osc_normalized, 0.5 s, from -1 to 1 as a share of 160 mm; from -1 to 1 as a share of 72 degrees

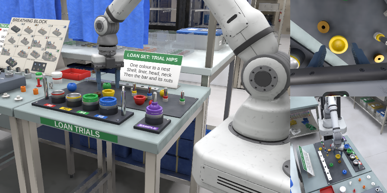R 615 18 54, 0 0 -100, -51 -86 0, 59. Camera -105 752 359, 57 -76 -32, -80 -60 2

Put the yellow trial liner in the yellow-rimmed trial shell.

[-0.004, 0.001, -0.063, 0.000, 0.000, 0.000, -0.07]
